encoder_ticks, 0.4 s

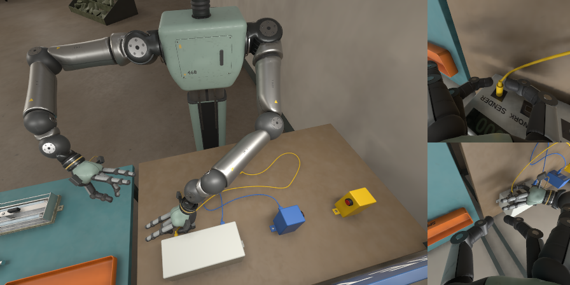R joints 29 90 -41 110 -40 18 20, 520 -371 1023, 44 54 -71, -21 84 50, 17, tips 0 -19 145, 23 102 129, 0 17 146, -23 101 130. L joints 59 -1 -72 59 -51 -27 43, 622 -181 867, 28 -45 -85, -8 87 -49, 18, tips 0 19 129, 23 -102 130, 0 -17 130, -23 -101 131. Torso joints 798. Base. Camera 833 -24 1643, -63 3 -78, 9 99 -4
2376,3076,1586,3304,1597,2253,2276,17,0,-19,145,23,102,129,0,17,146,-23,101,130,2725,2037,1227,2714,1468,1738,2540,18,0,19,129,23,-102,130,0,-17,130,-23,-101,131,798,0,0,2048

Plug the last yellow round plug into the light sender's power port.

2376,3075,1586,3304,1597,2252,2276,18,0,-19,145,23,102,129,0,17,146,-23,102,130,2726,2049,1233,2738,1455,1731,2552,19,0,19,129,23,-103,129,0,-18,130,-23,-102,129,798,0,0,2048
